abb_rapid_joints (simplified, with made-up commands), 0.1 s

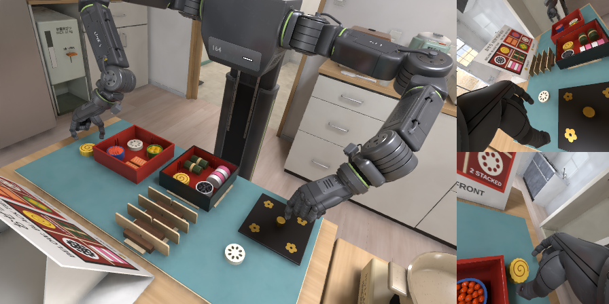R joints 103 31 -142 106 54 -66 135, 516 -234 789, -2 0 -100, 71 -71 -1, 36, tips 12 6 104, 13 73 105, 5 36 62, -8 34 55, -17 33 50. L joints 99 79 -117 90 125 -47 -58, 487 400 871, 0 0 -100, -62 78 0, 37, tips 12 -5 105, 13 -73 106, 5 -36 62, -8 -34 55, -18 -33 50. Torso joints 678. Base. Camera 927 381 1281, -75 -31 -59, -48 86 17
T_ROB_R: MoveAbsJ [103.3,30.9,-142.0,105.6,54.3,-66.2,135.4], v10, fine, tool0;
T_ROB_R: g_MoveTo 35.9;
T_ROB_R: Set_thumb [12.1,6.1,104.3];
T_ROB_R: Set_index [13.0,72.9,105.5];
T_ROB_R: Set_middle [5.5,36.5,61.9];
T_ROB_R: Set_ring [-8.1,34.1,55.0];
T_ROB_R: Set_little [-17.5,32.6,49.6];
T_ROB_L: MoveAbsJ [98.7,78.7,-116.5,90.0,124.6,-47.3,-58.4], v10, fine, tool0;
T_ROB_L: g_MoveTo 36.9;
T_ROB_L: Set_thumb [12.3,-5.2,104.6];
T_ROB_L: Set_index [12.5,-72.8,105.6];
T_ROB_L: Set_middle [5.3,-36.5,62.0];
T_ROB_L: Set_ring [-8.3,-33.7,55.2];
T_ROB_L: Set_little [-18.3,-33.0,50.0];
Set_torso [677.9];
Set_base [0.0,0.0,0.0];

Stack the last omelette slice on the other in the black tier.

T_ROB_R: MoveAbsJ [97.6,33.1,-139.0,102.8,48.8,-66.5,135.0], v300, fine, tool0;
T_ROB_R: g_MoveTo 35.6;
T_ROB_R: Set_thumb [12.1,6.2,104.3];
T_ROB_R: Set_middle [5.5,36.5,61.3];
T_ROB_R: Set_ring [-8.1,34.3,54.7];
T_ROB_R: Set_little [-18.1,32.5,49.0];
T_ROB_L: MoveAbsJ [98.2,78.6,-116.7,89.7,125.0,-46.8,-59.0], v20, fine, tool0;
T_ROB_L: g_MoveTo 36.8;
T_ROB_L: Set_index [12.5,-72.4,105.6];
T_ROB_L: Set_middle [5.3,-36.5,62.1];
T_ROB_L: Set_ring [-8.3,-33.6,55.2];
T_ROB_L: Set_little [-18.0,-32.8,49.4];
Set_torso [681.9];
